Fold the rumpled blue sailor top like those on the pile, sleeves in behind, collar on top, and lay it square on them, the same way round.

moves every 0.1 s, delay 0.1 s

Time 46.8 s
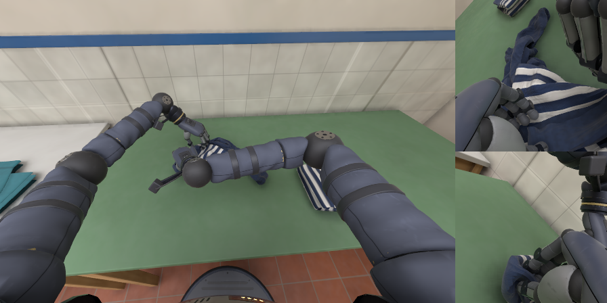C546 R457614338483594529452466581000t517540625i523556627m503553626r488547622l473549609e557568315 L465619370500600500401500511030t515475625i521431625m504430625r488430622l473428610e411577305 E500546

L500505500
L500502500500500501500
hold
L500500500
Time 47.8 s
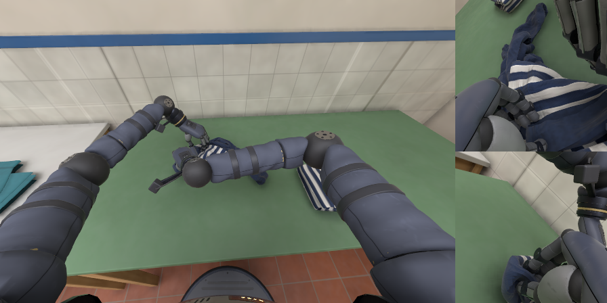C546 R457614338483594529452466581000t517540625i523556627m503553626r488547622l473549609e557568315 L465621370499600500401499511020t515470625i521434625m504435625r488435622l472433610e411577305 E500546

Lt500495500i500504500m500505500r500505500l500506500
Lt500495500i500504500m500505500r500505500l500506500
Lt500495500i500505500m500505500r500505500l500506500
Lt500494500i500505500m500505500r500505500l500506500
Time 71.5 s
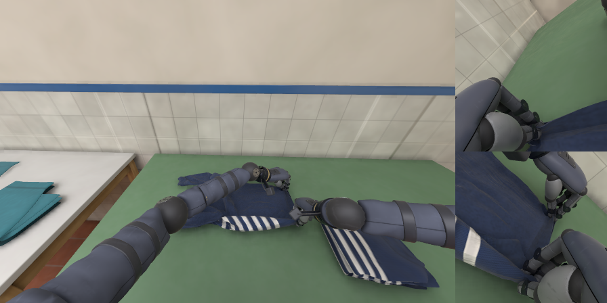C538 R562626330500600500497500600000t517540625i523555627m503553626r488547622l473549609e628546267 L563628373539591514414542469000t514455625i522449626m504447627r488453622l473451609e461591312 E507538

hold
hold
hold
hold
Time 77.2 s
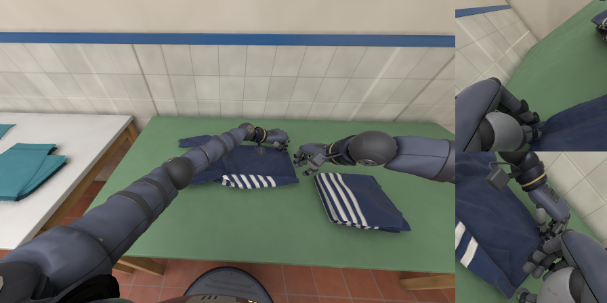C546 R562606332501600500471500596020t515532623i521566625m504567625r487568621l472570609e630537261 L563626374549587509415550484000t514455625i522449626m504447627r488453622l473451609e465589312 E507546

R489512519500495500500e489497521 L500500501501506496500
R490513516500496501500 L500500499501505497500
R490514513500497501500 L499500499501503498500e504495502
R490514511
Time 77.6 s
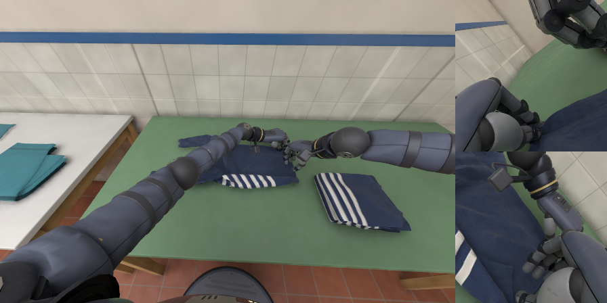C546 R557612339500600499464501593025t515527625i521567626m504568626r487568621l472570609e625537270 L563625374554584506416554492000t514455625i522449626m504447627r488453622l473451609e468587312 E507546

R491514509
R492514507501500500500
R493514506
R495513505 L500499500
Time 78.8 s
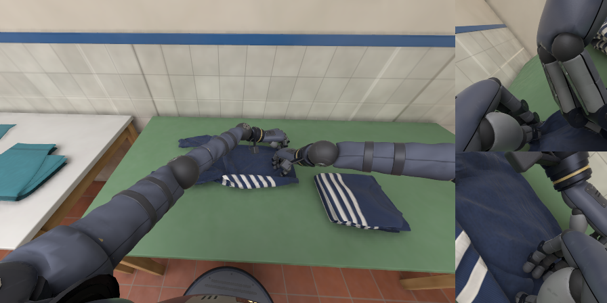C546 R552626344500600500463500593026t515527625i521567626m504568626r487568621l472570609e621544278 L563626374554584506416554492000t514455625i522449626m504447627r488453622l473451609e468587312 E507546

R500501500
R499501500
hold
hold
Rt501499500
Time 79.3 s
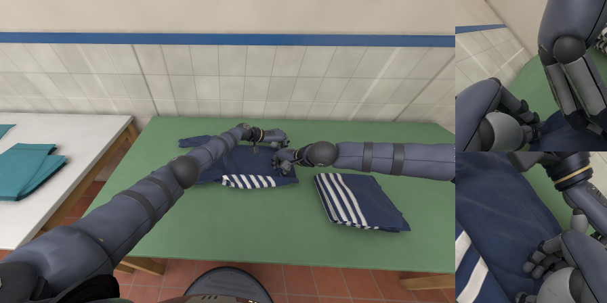C546 R552627344500600500463500593026t515527625i521567626m504568626r487568621l472570609e621545279 L563626374554584506416554492000t514455625i522449626m504447627r488453622l473451609e468587312 E507546

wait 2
Rt500506500i500494500m500494500r500495500l500495500
hold
Ri500494500m500494500l500495500
Rt500506500i500494500m500494500r500495500l500495500
Rt500505500i500494500m500494500r500495500l500495500
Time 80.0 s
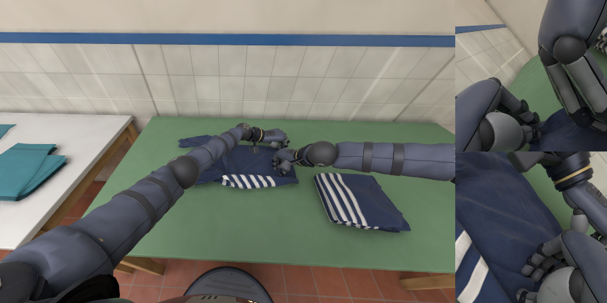C546 R552627344500600500463500593015t515532625i521561626m504561626r487564621l472565609e621545279 L563626374554584506416554492000t514455625i522449626m504447627r488453622l473451609e468587312 E507546

Rt500506500i500494500m500494500l500495500
Rt500506499i500493499m500494499r500495500l500495500
Rt500506499i500494499m500494499r500495500l500495500
Rt500506500i500494500m500494500r500495500l500495500
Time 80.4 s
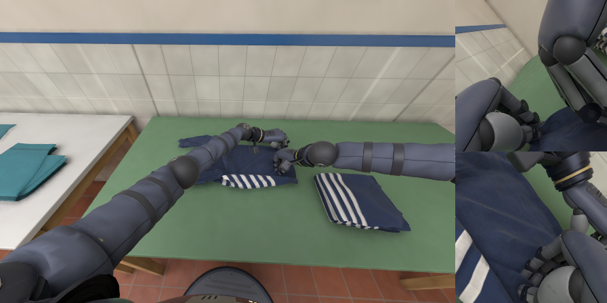C546 R552627344500600500463500593002t515538625i521554626m504554625r487558622l472558609e621545279 L563626374554584506416554492000t514455625i522449626m504447627r488453622l473451609e468587312 E507546

Ri500495500m500495500r500495500l500495500
Rt500502499i500494499m500494499r500495500l500495500
Rt501511497i499494498m500496498r500493500l501494500
Rt502525491i498488495m501492496
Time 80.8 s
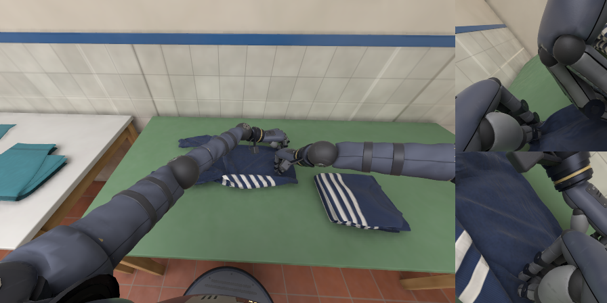C546 R552626345500600500463500593000t515536626i522551626m504551627r487551622l472552609e621545279 L563626374554584506417554492000t514455625i522449626m504447627r488453622l473451609e468587312 E507546

Rt504537484i497483492m501490494
Rt504539482i498480491m501489494
Rt504538481
hold
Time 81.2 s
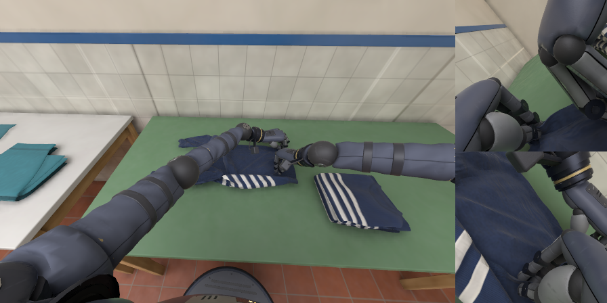C546 R552626344500600500463500593000t515539626i522553626m504552627r487547622l473549609e621545279 L563626374554584506416554492000t514455625i522449626m504447627r488453622l473451609e468587312 E507546

Rm501487493
hold
hold
hold
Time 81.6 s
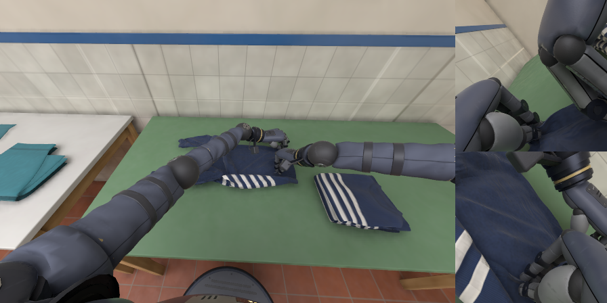C546 R552627344500600500463500593000t515539626i520553626m506552627r487547622l473549609e621545279 L563626374554584506416554492000t514455625i522449626m504447627r488453622l473451609e468587312 E507546

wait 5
R500498498
R501494496
R501490495
R501488494
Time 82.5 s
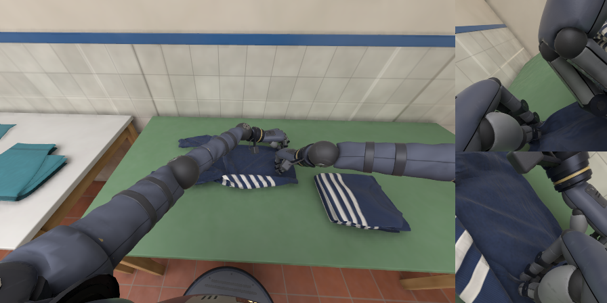C546 R552625343500600500463500593000t515539626i520553626m507552627r487547622l473549609e622543277 L563626374554584506417554492000t514455625i522449626m504447627r488453622l473451609e468587312 E507546

R501487493
R501487493
R501489494
R501492496
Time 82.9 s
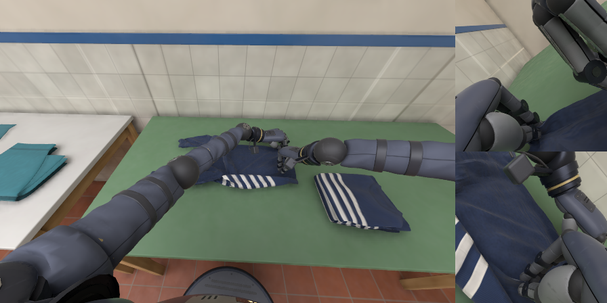C546 R553619340500600500463500593000t515539626i520553626m507552627r487547622l473549609e623541274 L563626374554584506417554492000t514455625i522449626m504447627r488453622l473451609e468587312 E507546

R500496498
hold
hold
hold
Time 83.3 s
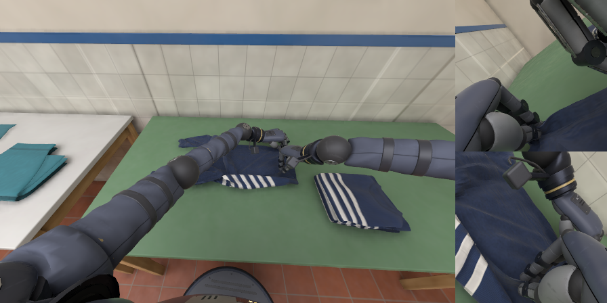C546 R553618340500600500463500593000t515539626i520553626m507552627r487547622l473549609e624541273 L563626374554584506417554492000t514455625i522449626m504447627r488453622l473451609e468587312 E507546

R501498497 L500498500
R501495493500499500500 L500495501499498501500
R502492489e504493491 L499492501499497502500e488495506
R503490486500499500500 L499491500500496502500e485494507
R502489485500498500500 L498491500500495502500
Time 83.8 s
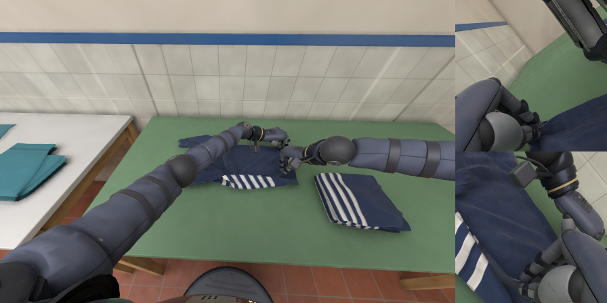C546 R554615336500600500462500593000t515539626i520553626m507552627r487547622l473549609e626538270 L563623374552585507416553489000t514455625i522449626m504447627r488453622l473451609e464585314 E507546

R502490484 L499490500499495502500
R503494484500498500500 L500490501499495502500
R503497484 L500491501500496502500
R503499483 L499491500500496502500
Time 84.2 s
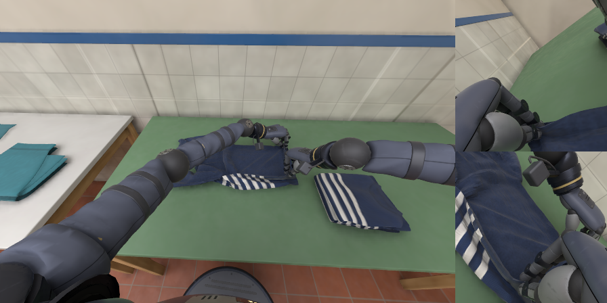C546 R555612330500600500460500592000t515539626i520553626m507552627r487547622l473549609e628538265 L562620375549586510415550483000t514455625i522449626m504447627r488453622l473451609e460583315 E507546

R502501482499499500500e507509487 L499491500499495502500
R502503482499498500500e509513485 L499491501499495501500
R503503482500498500500 L500492501500496501500
R503502486 L500493500500497501500
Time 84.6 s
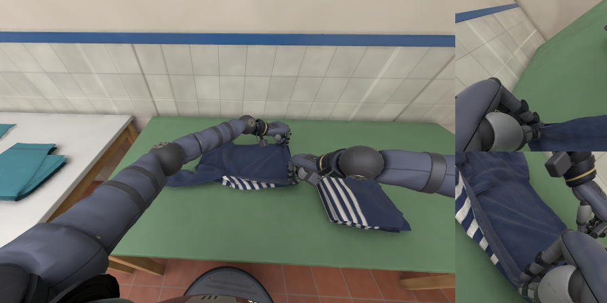C546 R556612322500600500458500591000t515539626i520553626m507552627r487547622l473549609e633542257 L562615375546588512416548476000t514455625i522449626m504447627r488453622l473451609e456578318 E507546

R501502490500499500500 L500495499500498501500
R500501494
L500499500
hold
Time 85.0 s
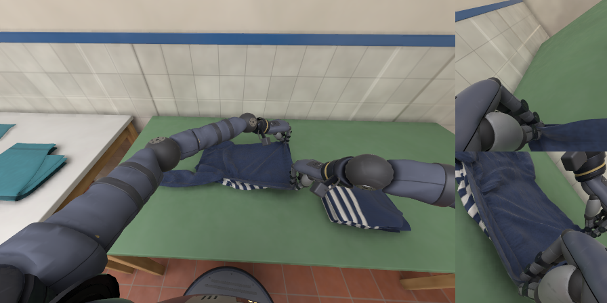C546 R557613318500600500457500590000t515539626i520553626m507552627r487547622l473549609e634543254 L562613375545588514416547474000t514455625i522449626m504447627r488453622l473451609e455576319 E507546

hold
hold
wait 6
R496496500 L496496501500499500500
R493491500501500500500 L491490502500498499500
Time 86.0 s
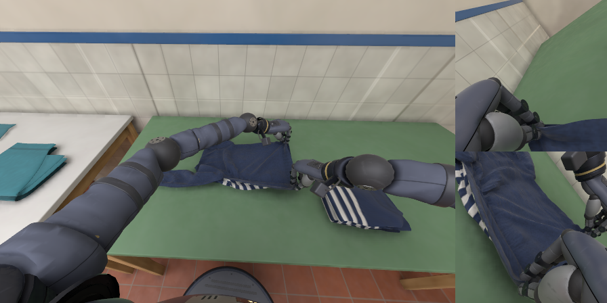C546 R556612318500600500457500590000t515539626i520553626m507552627r487547622l473549609e633543255 L561613375545588514416547474000t514455625i522449626m504447627r488453622l473451609e454576319 E507546

R488486500502499500500 L486484504500498499500
R484482500502499501500 L483481505500498499500
R484480500502499501500 L482479506501497499500
R485479501503499501500 L482480505501497499500
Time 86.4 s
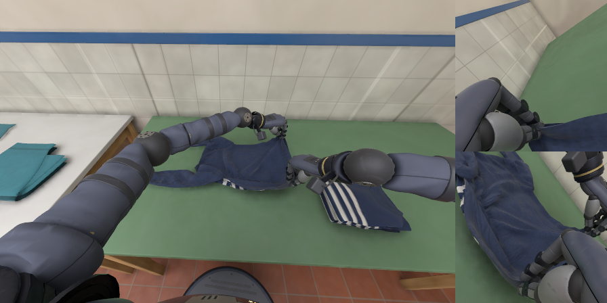C546 R551605318499600503456497590000t515539626i520553626m507552627r487547622l473549609e632540258 L555605377546588516418548471000t514455625i522449626m504447627r488453622l473451609e447571320 E507546

R484479500503499502500 L483479505500497498500
R483480500502499502500 L482480505500497498500
R484480500502499501500 L482479505501497499500
R484480501502498501500 L482479505501498499500
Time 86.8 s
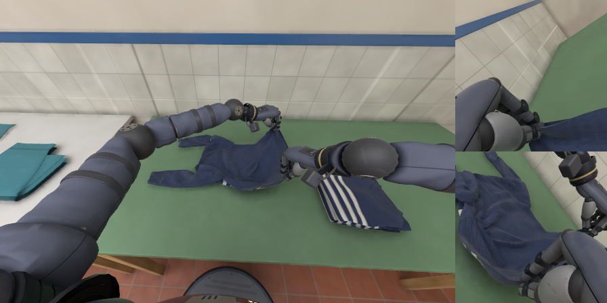C546 R543596318497600507455492589000t515539626i520553626m507552627r487547622l473549609e629536261 L547596380547586519420551467000t514455625i522449626m504447627r488453622l473451609e438566321 E507546

R484480501502498501500e493485508 L482479505500498499500
R484480501503499501500 L482480505500497499500
R483480500503499502500 L482479505501497499500
R483479500502499502500 L481479505501497499500
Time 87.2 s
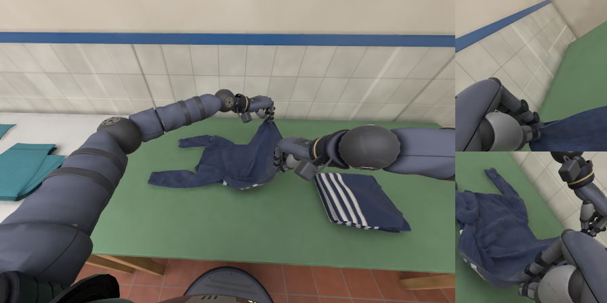C546 R536587319495599511453488587000t515539626i520553626m507552627r487547622l473549609e626530265 L539587382547585522422552465000t514455625i522449626m504447627r488453622l473451609e431561321 E507546

R482477502503499502500 L480477505501497498500
R479475503503498502500 L478476505500497498500e482488497
R477474504504497502500 L476473505501497498500e479486495
R476472504504497503500 L474472505501497497500e479488495
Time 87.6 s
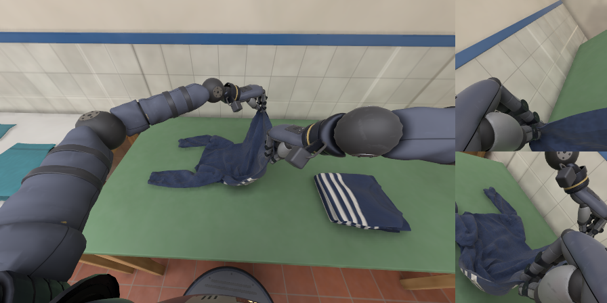C546 R527577320491598515451482585000t515539626i520553626m507552627r487547622l473549609e621524269 L529576384549584525426555462000t514455625i522449626m504447627r488453622l473451609e423556319 E507546

R475472504504497503500 L474471505501498497500
R475471504504497503500 L474471505502498498500
R475472505504497503500e484482507 L474472505502497498500
R475472504504497503500 L474472505501497497500
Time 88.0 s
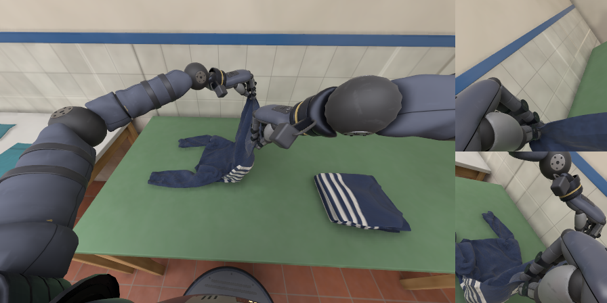C546 R516564322486597521448475582000t515539626i520553626m507552627r487547622l473549609e614517273 L518564387551581529429559460000t514455625i522449626m504447627r488453622l473451609e414552316 E507546

R475472504504498503500 L474471505501497497500
R476471505505498503500 L475471505502497498500
R476472505505497503500 L475472505502497498500
R476472504504497503500 L474472505501497498500e487490493
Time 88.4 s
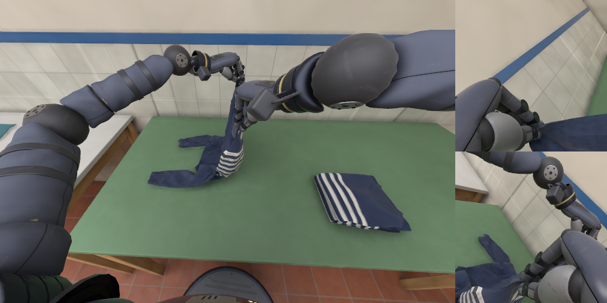C546 R505552325481595526446468578000t515539626i520553626m507552627r487547622l473549609e607511276 L507552389552578534433562459000t514455625i522449626m504447627r488453622l473451609e408549313 E507546

R475472504504497503500 L474472505501497497500e489490494
R475472504504497503500 L474471505502497497500e489492493
R476472504504497503500e482487504 L474472505502497498500e490493494
R476471505505497503500 L475471505501497497500e491493494
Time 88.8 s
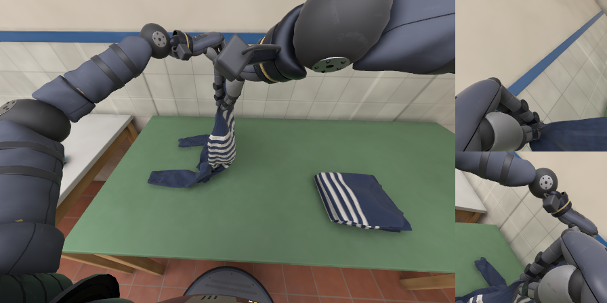C546 R495540326477593530444462574000t515539626i520553626m507552627r487547622l473549609e601507278 L497540391554576537437565457000t514455625i522449626m504447627r488453622l473451609e404546311 E507546

R477471504505497503500 L476471504501498497500e492493494
R478471503504497504500 L475470504502498497500
R479470504504497504500 L476470504503497497500
R479470504505497505500 L477470504503497497500
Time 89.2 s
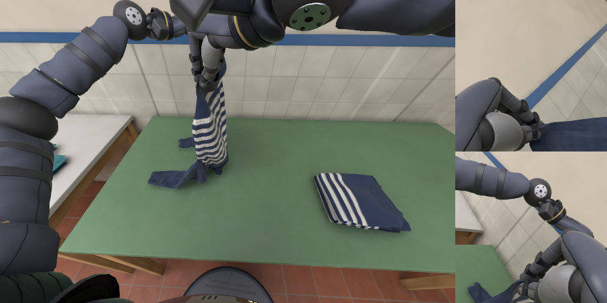C546 R484526329470589535443454568000t515539626i520554626m507552627r487547622l473549609e592502280 L485526393556572542442570457000t514455625i522449626m504447627r488453622l473451609e400543308 E507546

R479470503505497505500 L477469503503497497500
R479469503505497505500 L477470503502497497500
R480469504505497504500 L477470503502498497500
R480470504505497504500 L477469504503498497500
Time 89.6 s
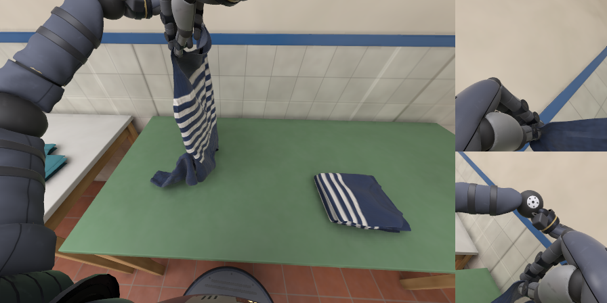C546 R474513330463584540443445562000t515539626i520554626m507552627r487547622l473549609e585499282 L474513395557568546447574457000t514455625i522449626m504447627r488453622l473451609e399540307 E507546

R479471503505497505500 L477470504503497497500e499489497
R479470503505496505500 L477470503503497497500e499488496
R480469503505497505500 L477469503503497497500e501488497
R480469504505497505500 L477469503503497497500
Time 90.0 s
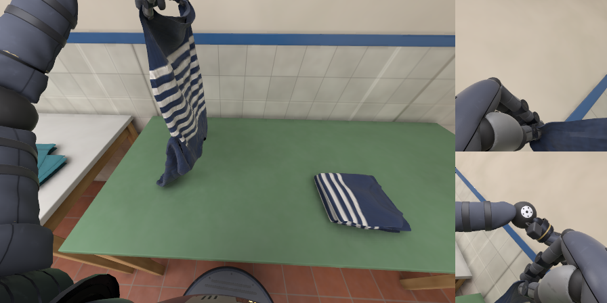C546 R466501332456579543444438556000t515539626i520554627m507552627r487547622l473549609e579497283 L465501396558564551452577459000t514455625i522449626m504447627r488453622l473451609e398536306 E507546

R479470504505497505500 L477470503503498497500
R480472504505497504500 L478471504502498496500
R484476502504497504500 L482476503502498497500
R489482501503498503500e488496498 L488483502502498498500
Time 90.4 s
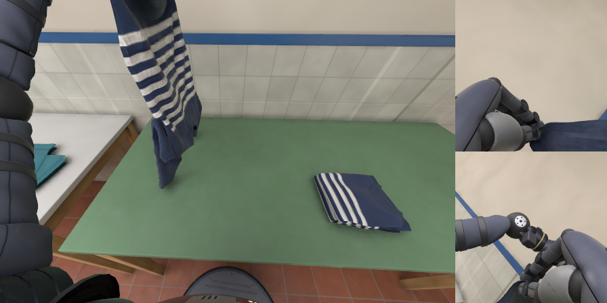C546 R456487334448572546446431548000t515539625i520554627m507552627r487547622l473549609e569496284 L455487398560558555458581460000t514455625i522449626m504447627r488453622l473451609e401530305 E507546

R495491501e493496498 L494490501
R499497500
hold
hold
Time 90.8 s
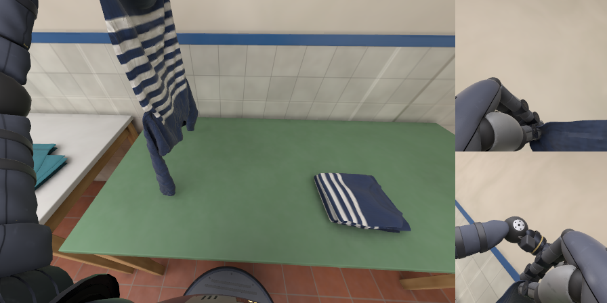C546 R454485334447571547447429547000t515539625i520554627m507552627r487547622l473549609e567495284 L453485398559557556459582461000t514455625i522449626m504447627r488453622l473451609e402529306 E507546

hold
hold
hold
hold
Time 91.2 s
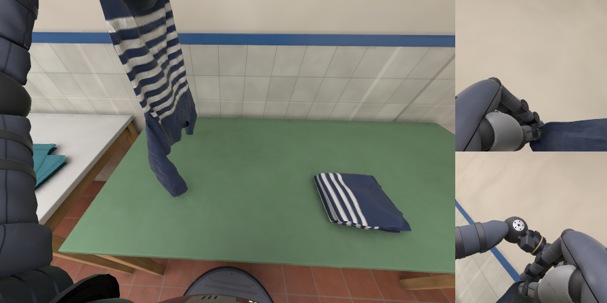C546 R454485334447571547447429547000t515539625i520554627m507552627r487547622l473549609e567495284 L453485399559557557459582460000t514455625i522449626m504447627r488453622l473451609e402529306 E507546

hold
hold
hold
hold
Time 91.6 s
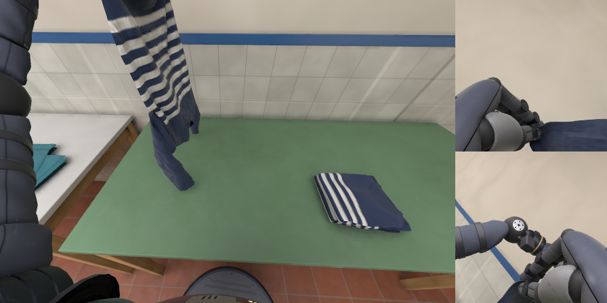C546 R454485334447571547447429547000t515539625i520554627m507552627r487547622l473549609e567495283 L453485399559557557459582460000t514455625i522449626m504447627r488453622l473451609e402529306 E507546

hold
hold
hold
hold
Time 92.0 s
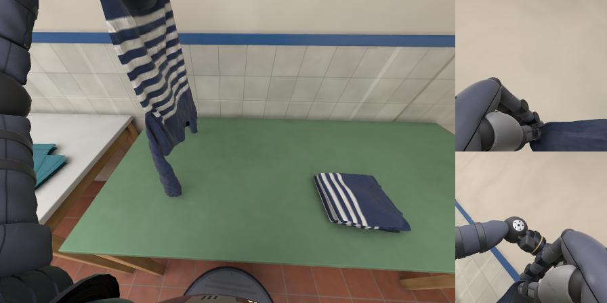C546 R454485334447571547447429547000t515539625i520554627m507552627r487547622l473549609e567495283 L453485399559557557459582460000t514455625i522449626m504447627r488453622l473451609e402529306 E507546

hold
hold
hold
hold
